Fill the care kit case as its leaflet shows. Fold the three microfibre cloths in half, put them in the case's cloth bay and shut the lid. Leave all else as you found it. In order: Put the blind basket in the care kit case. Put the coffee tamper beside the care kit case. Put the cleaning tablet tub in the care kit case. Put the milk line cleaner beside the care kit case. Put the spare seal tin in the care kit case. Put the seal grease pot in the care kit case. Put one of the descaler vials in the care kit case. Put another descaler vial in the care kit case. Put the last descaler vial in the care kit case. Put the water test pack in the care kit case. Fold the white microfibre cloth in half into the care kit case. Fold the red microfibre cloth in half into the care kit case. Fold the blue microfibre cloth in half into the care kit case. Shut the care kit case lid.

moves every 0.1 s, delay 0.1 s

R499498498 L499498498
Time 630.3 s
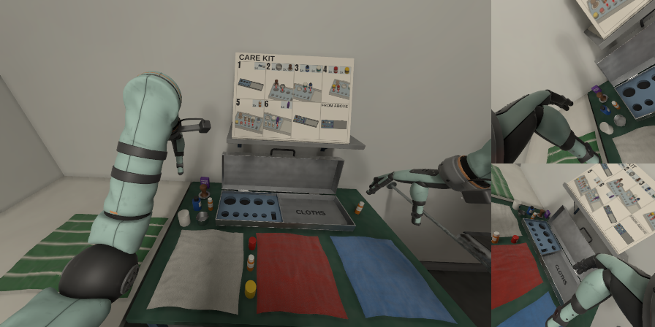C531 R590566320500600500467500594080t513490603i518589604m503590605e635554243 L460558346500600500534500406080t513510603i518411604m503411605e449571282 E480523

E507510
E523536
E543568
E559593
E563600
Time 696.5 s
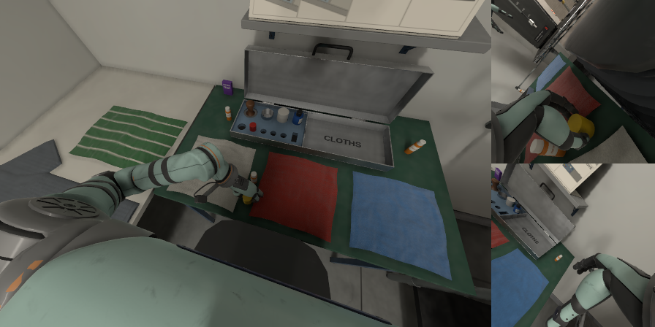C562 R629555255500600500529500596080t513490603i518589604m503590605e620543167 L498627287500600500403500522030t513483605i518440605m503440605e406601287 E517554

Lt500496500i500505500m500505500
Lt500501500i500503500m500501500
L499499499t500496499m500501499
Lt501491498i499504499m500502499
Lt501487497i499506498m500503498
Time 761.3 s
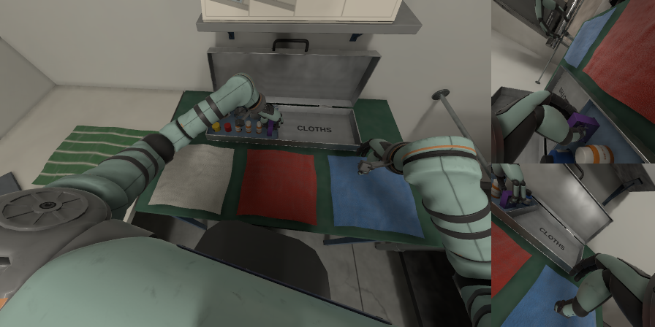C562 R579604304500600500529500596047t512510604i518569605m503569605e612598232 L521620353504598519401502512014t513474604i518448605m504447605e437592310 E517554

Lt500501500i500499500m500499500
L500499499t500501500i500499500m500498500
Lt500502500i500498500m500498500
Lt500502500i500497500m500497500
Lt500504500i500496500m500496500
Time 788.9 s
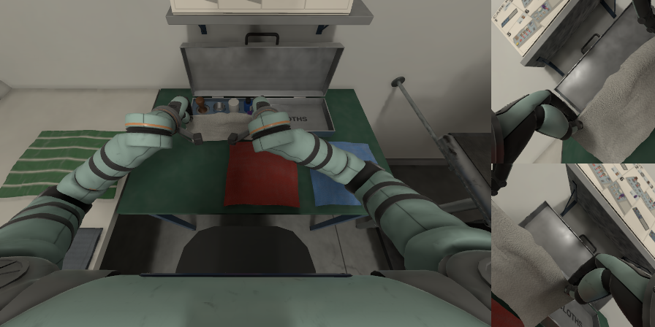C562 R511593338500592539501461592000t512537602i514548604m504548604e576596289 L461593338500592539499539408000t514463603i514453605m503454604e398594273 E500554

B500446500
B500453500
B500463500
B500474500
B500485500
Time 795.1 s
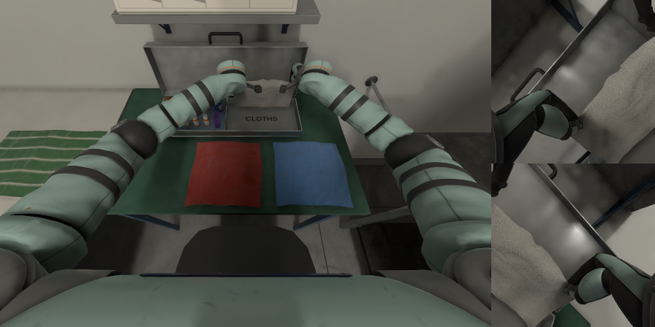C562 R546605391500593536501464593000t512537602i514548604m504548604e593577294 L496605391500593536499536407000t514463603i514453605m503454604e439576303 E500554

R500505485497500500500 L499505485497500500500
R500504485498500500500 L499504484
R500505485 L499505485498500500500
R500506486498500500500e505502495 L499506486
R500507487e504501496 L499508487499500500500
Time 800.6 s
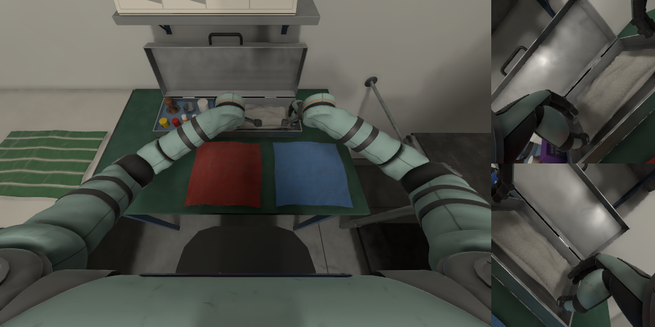C562 R546616358500599513501487599035t513515605i518563606m503563605e604584282 L496616358500599513499513401036t512485604i518436605m503436605e431592293 E500554

R500490495 L499489496i500498500m500498500
R499493497t500498500i500502500 L500493497499500500500
R499497498
R499499499499500500500
hold
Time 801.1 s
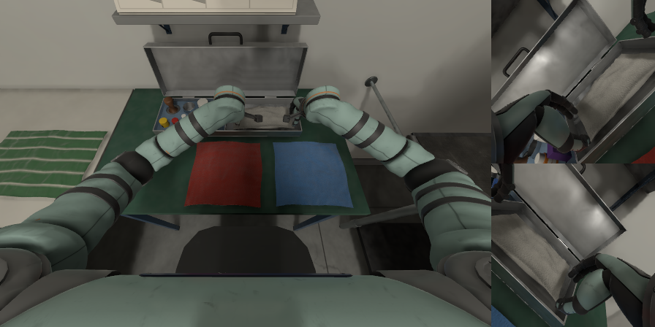C562 R546613356500599511501489599040t512513605i518565606m503566606e605583283 L496613357500599510499510401039t512486604i518434605m503434605e432591293 E500554

R500498499
R499498498 L499499498
R496499494 L496499494
R492500489t500499500i500501500 L491500489499500500500t501501500
R486500483499500500500 L486501484
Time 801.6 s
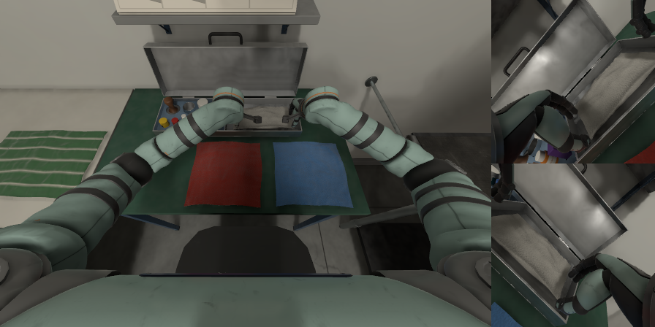C562 R544614354500599510501490599040t512513605i518565606m503566606e604584282 L494614354500600510499510400039t512487604i518434605m503434605e430593292 E500554

R482501478m500501500 L483501479498500500500i500499500m500499500
R479501474498500499500 L480502475
R478502472t500499500i500501500 L477502472498500500500t500501500
R477503471498500500500e489509501 L476502471498500500500i500499500e477508482
R477502470497500500500m500501500 L477503471497500500500t500502500i500499500m500499500e477507482
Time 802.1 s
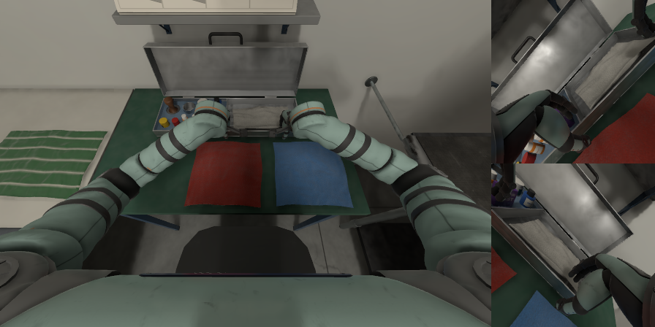C562 R534616341500600507501493600042t512512605i518567606m503567606e600589282 L483616341500600507499507400041t513488604i518434605m503433605e419599283 E500554

R476502470 L477503471e479507481
R477503471498500500500t500499500i500501500 L477503471498500501500i500499500m500499500e479506479
R477502471498500500500 L477503471497500501500e479504479
R477502470498500500500t500498500m500501500 L477503471i500499500m500499500
R477503470497500500500 L477503471498500500500
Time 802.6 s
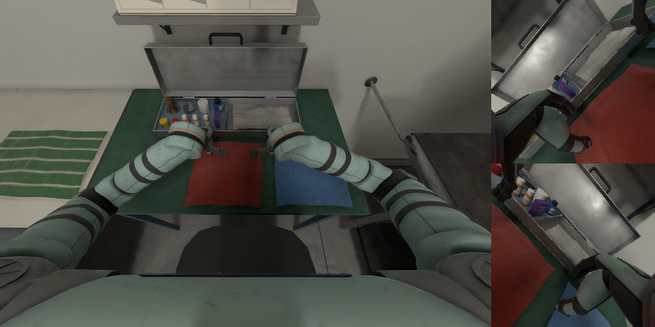C562 R521618325500600504501496600044t512511605i518568606m503568606e590597282 L470618326500600503499503400044t513489604i518432605m503432605e407602271 E500554

R478504471i500501500 L478504472497500500500t500501500i500499500
R481509476498500500500 L481510476
R486515480 L486515481
R492519487 L492519487
R496519493 L497519493
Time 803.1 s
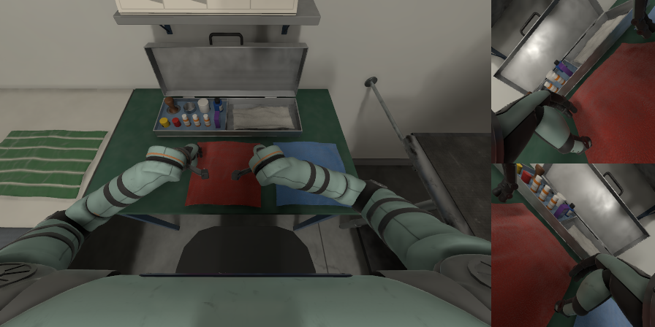C562 R512625313500600501501499600045t512510605i518568606m503568606e582604278 L461625314500600501499501400045t513490604i518432605m503432605e397602258 E500554

R499515496e505498500 L499515497
R500509498 L500509498499500500500
hold
R501500499
hold
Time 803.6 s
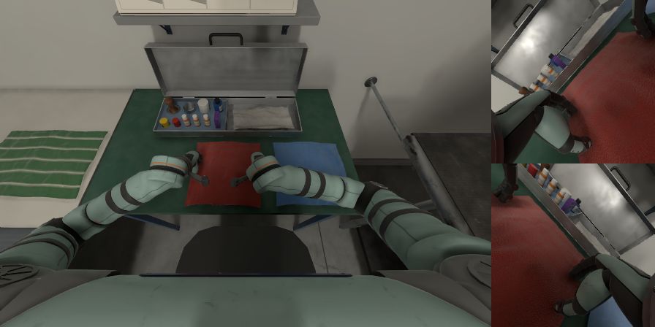C562 R511630312500600500501500600045t512510605i518568606m503568606e583604278 L461630313500600500499500400045t513490604i518432605m503432605e396603256 E500554

hold
hold
L500499499
hold
hold
R501499500
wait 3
R501501498 L502501499
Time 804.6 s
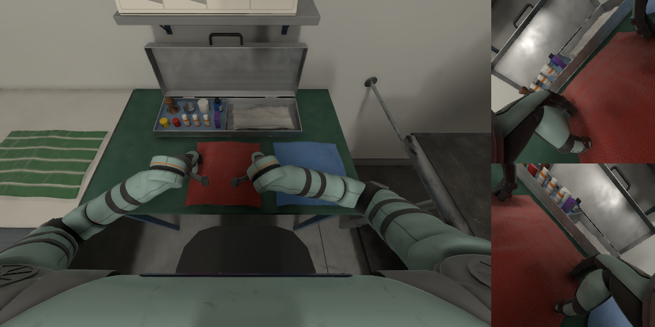C562 R511630312500600500501500600045t512510605i518568606m503568606e583604278 L461630313500600500499500400045t513490604i518432605m503432605e396603255 E500554

R501503497 L503503499
R501503498 L502503499
R500502499 L501503499
R500502499 L500502499
R500502499 L500501499
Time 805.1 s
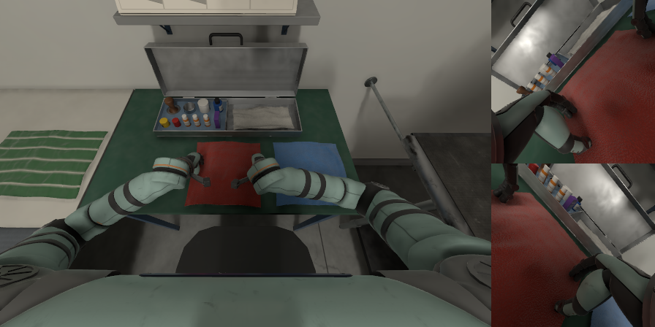C562 R512632312500600500501500600045t512510605i518568606m503568605e584604277 L461632313500600500499500400045t513490604i518432605m503432605e396603255 E500554

hold
Rt501500500
hold
Lm500499501
Rt501502500i500498500m500498500 Lt500498501i500502500m500502501
Rt501509499i499495499m500497499 Lt500492500i500504500m500502500
Rt501517497i499489498m500494499 L500501500t501485498i500509499m500504499
Rt502524495i499485497m500492498 Lt501482497i500511499m500506499
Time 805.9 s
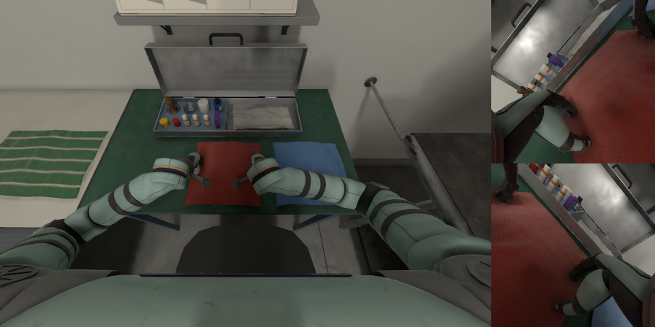C562 R512632312500600500501500600043t512511604i518566605m503567605e584604277 L461632314500600500499500400041t513487604i518434605m503432605e396603255 E500554

Rt501519496i500490498m500493499 L500501499t501488498i500508499
Rt501508499i500496500 Lt500496500
Rt500499501m500496501 Lt500502501i500504500m500503501
Rt499494502i500503501m500499501 Lt499505501i500502500m500501500
Rt499489502i500507501m500502501 Lt499508501i500499500m500500501
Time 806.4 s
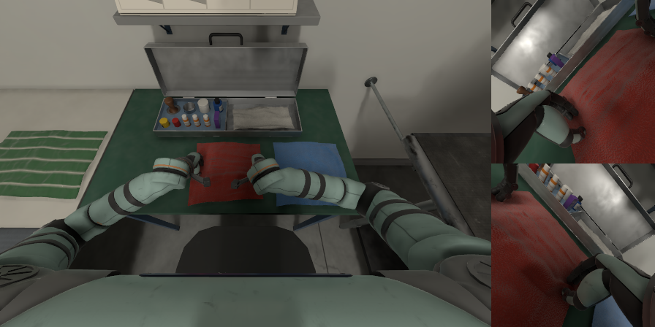C562 R512633312500600501501499600017t514528602i517555604m503561604e584604277 L461632314500600501499501400024t513475603i518439605m503437605e396603255 E500554

Rt499486503i500510502m500504501 Lt499511501i500496500m500499500
Li500496500
Rt500490501m500504501 Lt500507501i500496501m500499501
Rt500491501i501504500 Lt500505501i500496501
Rt500491501m500503501 Lt500505501
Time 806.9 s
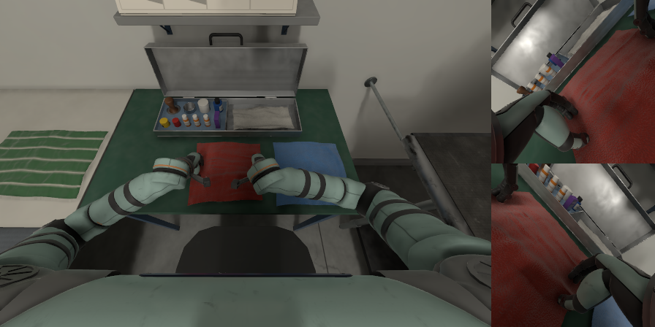C562 R512632312500600501501499600034t513517604i517563605m503564605e584604277 L461632314500600500499500400036t513485604i518436605m503435605e396603255 E500554

Rt500492500
Ri500501500m500503501 Lt500503500
Rt500497500i500498500m500500501 Lt501500500i499500500m500501500
Rt500507500i499497500m500499500 Lt500495499i500503499
Rt501517498i499492499m500496499 Lt501489499i500507499m500503500
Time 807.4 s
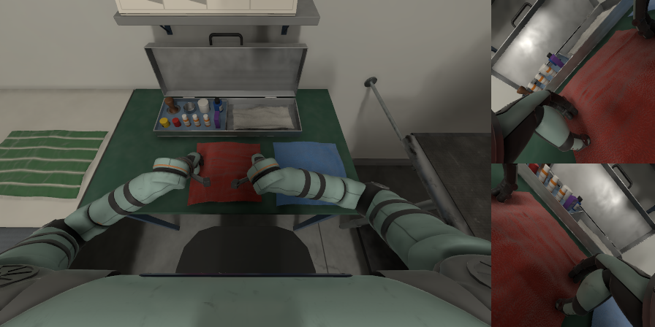C562 R512632312500600501501499600039t513513604i518565605m503564605e584604278 L461632314500600500499500400037t512486604i518436605m503435605e396603255 E500554

Rt502525494i499487497m500493498 Lt501484497i500510498m500505499
Rt502527492i500485497m500491498 Lt501483496i500511498m500506499
Rt502517495i500490498m500493499 Lt501483495i500511497m500509498
Rt500503500i500497500 Lt500494498i500505499m500507499
Rt500497502i500501500 Lt500499501m500506500
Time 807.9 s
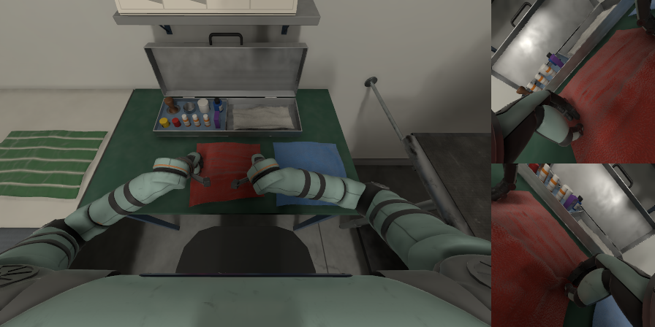C562 R512633312500600500501500600003t514537599i517551603m503556604e584604277 L461633314500600500499500400007t514465600i518451602m503441604e396603255 E500554

Rt499491503i500504501m500500501 Lt499516505i500490503m500500502
Rt499485504i500507502m500503501 Lt499515504m500499502
Rt499484503i500508502m500504501 Lm500498502
Rm500504502 Lt500507501i500496501
Rt499492501i501506501m500504501 Lt500506501i500497501
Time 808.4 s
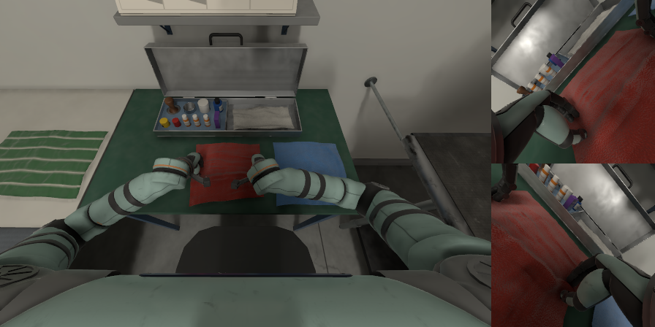C562 R511633312500600501501499600020t513524603i517556604m504558604e584604277 L461632314500600500499500400024t513478604i518442605m503441605e396603255 E500554

Rt499494501i501505501m500503501
R500499500t499495501m500504501 L500499500500500500500i500497500
Rt500495501i500504501 Lt500504500
Rt500496501m500502501
Rt500497501 Li500501500m501497501
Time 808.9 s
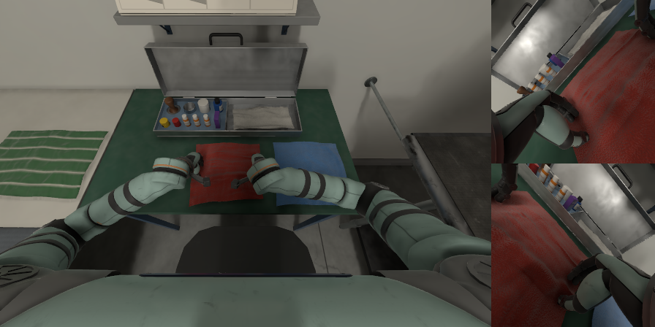C562 R511632312500600500501500600030t512517605i518561606m504561605e584604277 L461632314500600500499500400030t513483604i518439605m503441605e396603255 E500554

Rt500498501
Rt500497501i500504500m500503501 Lt500499500
R501500498t500495500i501505500m499504501 Lt500498500m500497501
R501501497t500497500i501503500m499503501
R501501497t500492500i500503500m499507500 Lt500498500
R501501496t501495500i499498500m500504500
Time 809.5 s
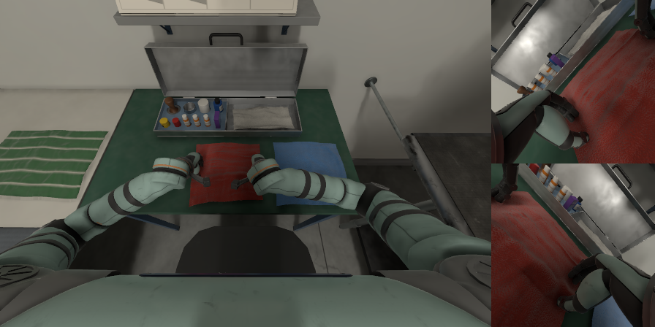C562 R512632312500600501501499600035t512516605i518565606m503563606e584604277 L461632314500600500499500400028t513482604i518440605m504441605e396603255 E500554

R501501496t501490500i499503500m500509500 Lm499496501
R501501496t501493500i500499500m500505500
R501501496t501487499i500506500m500510500
R501501496t500492499i500502499m500505500 Lt500499500
R501501496t500487499i500507499m500509500
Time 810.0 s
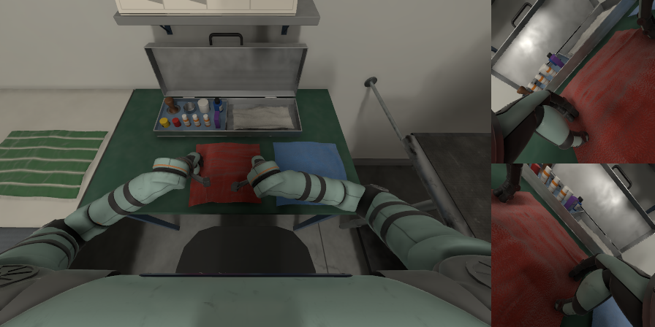C562 R512632310500600501501499600049t513507604i518568606m503571605e584605276 L461632314500600500499500400028t513481604i518440605m503441605e396603255 E500554

Ri500507499m500508500
Ri500505500
R500500499t500495499i500501500
R500499499t500510501i500492500m500498500 Lm500497500
R501497500t501523500i500485499m500493500
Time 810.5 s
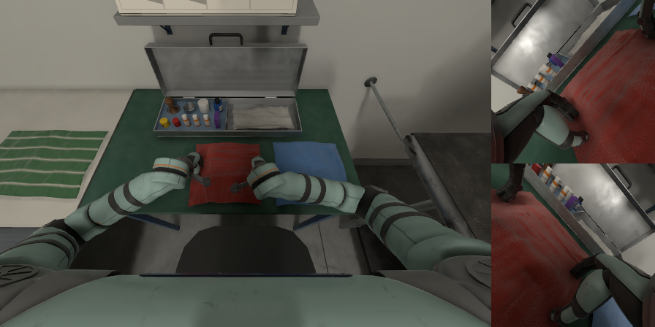C562 R511632309500600501501499600061t513499604i518572605m503575605e583606276 L461632314500600500499500400028t513481605i518440605m503440605e396603255 E500554

R501495501t501533497i499480498m500489499
R500494501t501527496i499484498m500489499
R500495502t499492500i500509501m500501501
R500496503
hold
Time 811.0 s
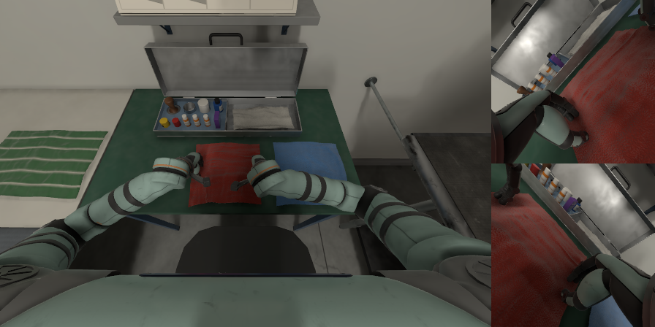C562 R512631311500600500501500600035t513518604i517564605m503568605e583605276 L461632314500600500499500400028t513481605i518441605m503439605e396603255 E500554

Rm500502500 Lm500499501
R501499500
Lm501500501
Ri500499500m500499500 Lt500501500i500499500m501499501
R500499500 L501498499
R500499502t500501500 L501496498
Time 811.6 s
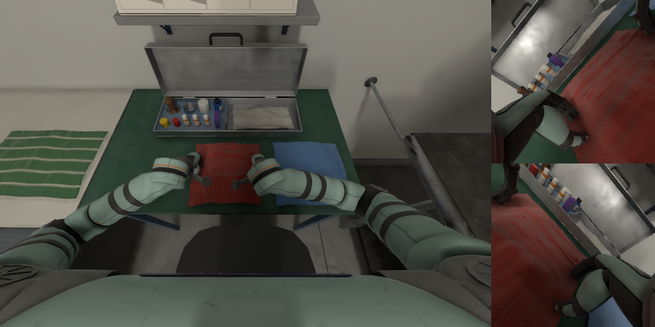C562 R512631311500600500501500600047t512509604i518569605m503569605e583605276 L461632314500600500499500400029t513481605i518440605m504439606e396603255 E500554

R500498503 L500495498t500504500i500496500m500495500
R500499503 L500496498t500501500i500499500m499500499
R500499502 L500497498t500506500i500494500m499495499
R500499501500499500500 L500497497t500501500i500499500m500501499
R500500501 L500499498t500506500i500494500m500495500
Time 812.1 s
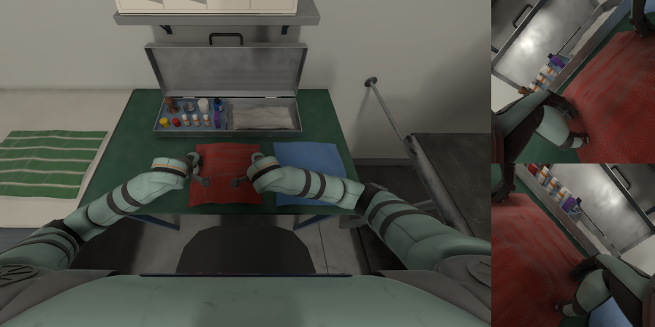C562 R511631313500600500501500600046t512510604i518569605m503569605e583604277 L461631313500600500499500400036t513485605i518436605m503436605e396603255 E500554

R500501500 L500501498m500496500
R501502499 L500502499
R501503499 L501502499
R500503499 L501502499
R500502499 L501502499
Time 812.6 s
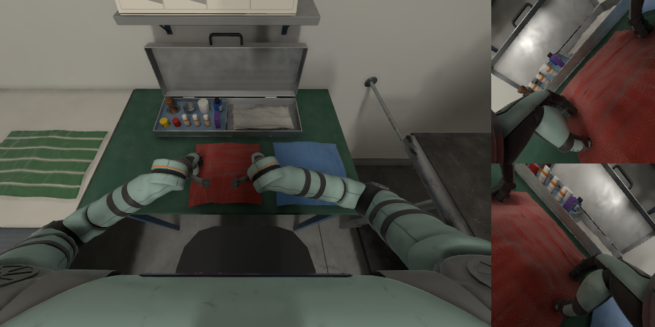C562 R511632313500600500500500600046t512510604i518569605m503569605e584604277 L461632313500600500499500400045t513489605i518432605m503431605e396603254 E500554

R500502499 L500502499
L500502499500500500500
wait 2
Rt501502500i500499500 Lt500498500i500501500
Rt501511500i500493500m500497500 Lt501492499i500505499m500502500
Rt502520497i500487498m500494499 Lt501486498i500508499m500504499
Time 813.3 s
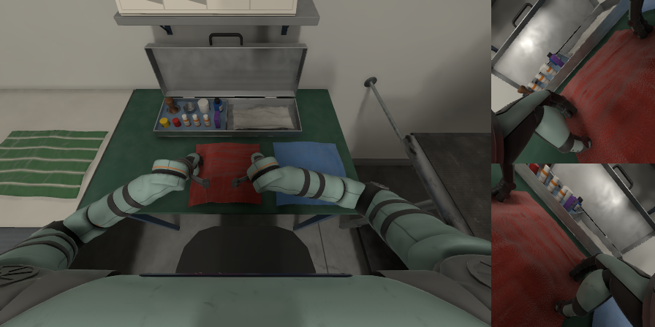C562 R511633313500600501500499600046t512510604i518569605m503569605e584604278 L461632313500600501499501400045t512490604i518432605m503431605e396603254 E500554

Rt502525496i500485498m500492499 Lt501481497i500511498m500506499
Rt502525494i500486497m500490499 Lt502478496i500512498m500508499
Rt501513497i500492499m500492500 Lm500508499
Rt500501500i500496500 Lt501493499i500504500m500506500
Rt499494503i500500501 Lt499502501i500499501m500505500
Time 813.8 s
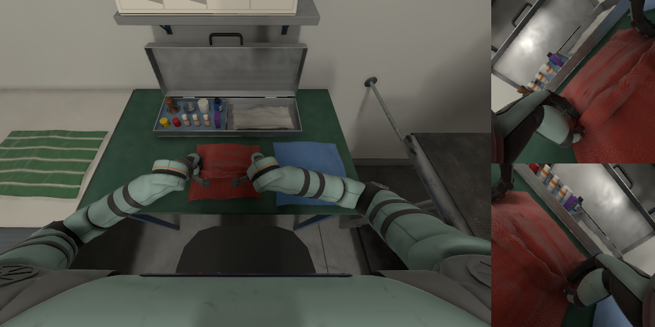C562 R511633313500600501500499600009t514535600i518553603m503560604e584604277 L461633313500600501499501400013t514468601i518446603m503436604e396603254 E500554

Rt499493503i500501501 Lt499506502m500505501
Rt499494502 Lt499506502i500498501m500504501
Rt500495502i500502501m500498501 Lt499506502i500497501
Rt500492502i500505501m500502501 Lt499508502i500495501m500502500
Rt500488502i500508501m500504501 Lt500510501i500493501m500500501
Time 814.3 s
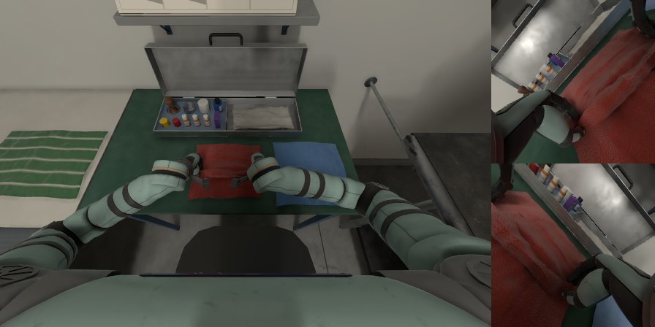C562 R511633313500600501500499600015t513528603i518554604m503558604e584604277 L461632313500600501499501400020t513473603i518444604m503437605e396603254 E500554

Rt500488501i500509501m500505501 Lt500510501
Rt500487501i500509501m500505501 Lt500511501i500494501
Rt499487501i500508501m500505501 Lt500509501
Rt499488501i500507500m500505501 Lt500508501i500497500
Rt499489500i501507500m500505501 Lm500501500
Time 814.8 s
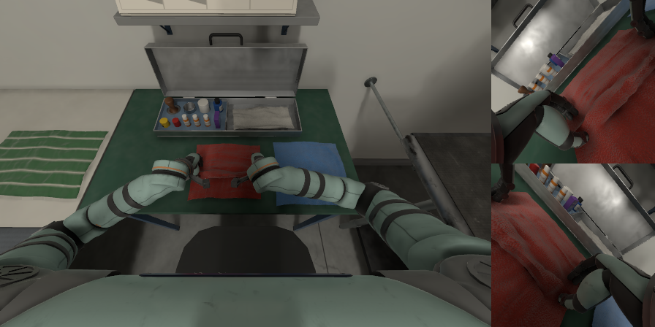C562 R511633313500600501500499600029t513519604i517561605m503561605e584604278 L461632313500600501499501400033t513483604i518437606m503436605e396603254 E500554

Lt500506500
Rt500495501i500503500m500502501 Lt500503500i500500499m500502500
Rt501505500i500498500m501500500 Lt500496500i500503500
Rt501517498i499491499m500496500 Lt501487498i500509499m500504499
Rt502526493i499484497m500493498 Lt502478494i500514497m500508498
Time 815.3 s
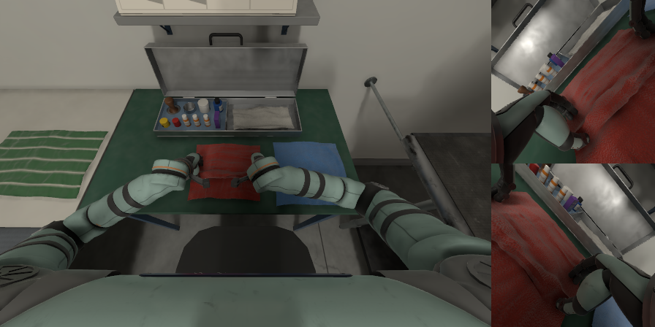C562 R511632313500600500500500600037t512514604i518566605m503562605e584604278 L461632313500600501499501400034t513484604i518436605m503437605e396603254 E500554

Rt503529492i499483496m500491498 Lt502474492i499516496m500510498
Rt502521493i500487497m500490498 Lm500509498
Rt501506499i500495499m500493499 Lt500495499i500504500m500506500
Rt500500501i500498500m500496500 Lt500501502i500501501
Rt499497502i500499500m500497500 Lt499504502i500499501m500503500
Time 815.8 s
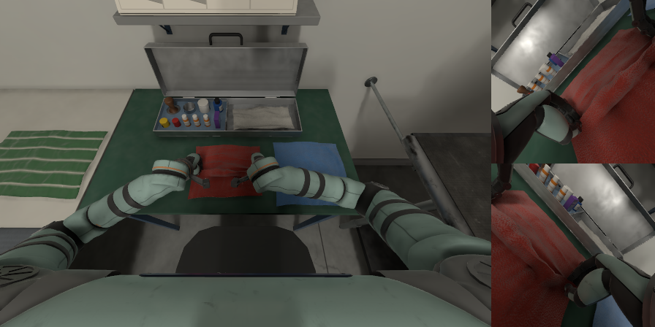C562 R511633313500600501500499600003t514537600i517552603m503554604e584604277 L461633313500600501499501400003t514463600i517450603m503444604e396603254 E500554

Rt499496502 Lt499505502i500498501
Rt499494503i500501501m500499501 Lt499507502i500497501m500502500
Rt499490503i501505502m500502501 Lt499510503i501496502m500498501
Ri501504502m500501501 Lt499510503m500501501
Rm500501501 Li501497501m500500501
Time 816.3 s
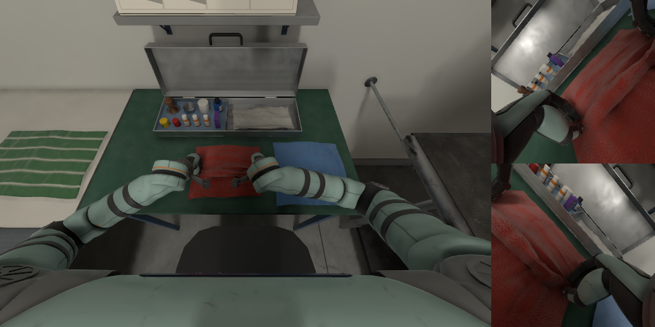C562 R511633313500600501500499600010t513531603i517553604m503553604e584604277 L461633313500600501499501400011t513470603i517448604m503444604e396603254 E500554

Rt500497501m500501501 Lt500502502i500499501m500504501
Rt501507499i500496499m500499500 Lt500495499i500503499m500501500
Rt502515495i499491497m500496498 Lt501484495i499510497m500505498
Rt502520492i499488496m500494498 Lt503476490i499516494m500508497
Rt502520490i499488495m500492497 Lt503478490i499514494m501509497
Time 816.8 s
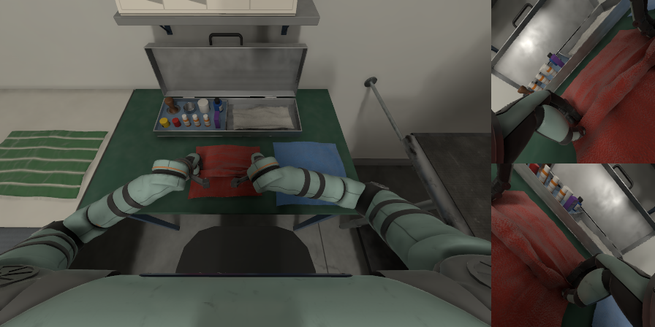C562 R511633313500600500500500600003t514535602i517550603m503553604e584604277 L461632313500600501499501400007t513468603i517452604m503445604e396603254 E500554

Rt502516492i500489496
Rt502516492 Lt502482492i500513495
Rt502517492 Lm500504499
Ri499488496m501494499 Li499514494m500505498
Rm501494498 Lt502481491i498515494
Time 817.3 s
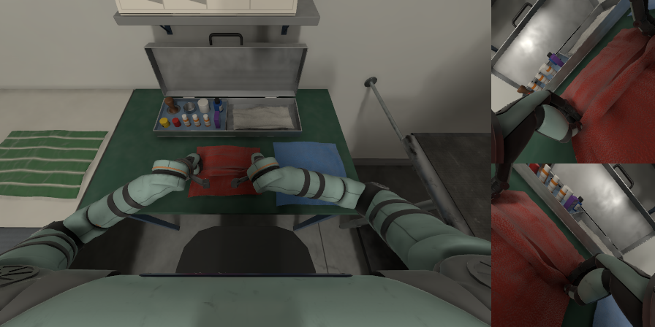C562 R511633313500600501500499600001t514537602i518549604m503551603e584604277 L461633313500600501499501400001t514464602i519452604m504450603e396603254 E500554

Rt502518491i499487495m501493498 Lm500505499
Li500516493m500505499
Ri500487495 Li499516493
Lt503480490i498517493m500505498
hold
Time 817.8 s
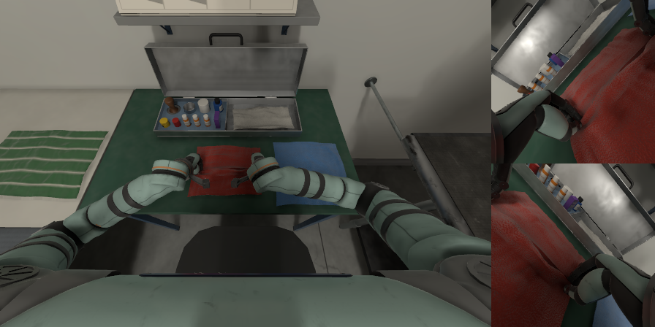C562 R511633313500600501500499600001t514536602i518549604m504550604e584604277 L461632313500600501499501400000t512462601i515451605m504455602e396603254 E500554

Lt504482491
Li502518492
Rt502519491
hold
Rm500493498 L500502499m500502500
Ri499486494
Rm500492497 Lt504482491
Rt502519490 Li501519492m500502499
hold
R500500499e501498502 L500501499m500502499
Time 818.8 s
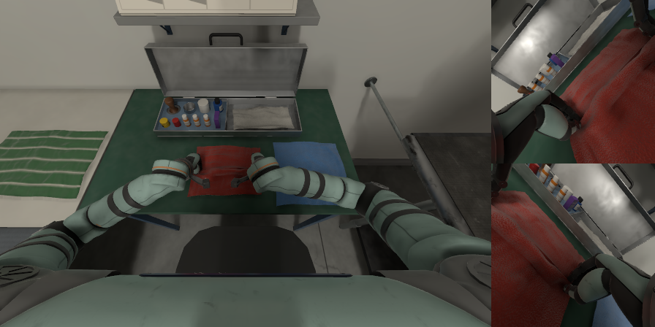C562 R511633313500600501500499600001t514536602i518549604m504550604e584604278 L461632313500600501499501400000t513462602i517452606m504456602e396603254 E500554

R501497499e500498503 L501499499t503481490m500502499
R501494499e499499502 L501495500
R500490499e498499501 L501490500t503485492m500503499
R500487500 L501486501t501508504i500500501m500497503
R501484502 L501484502t501506505i500502501m500500503
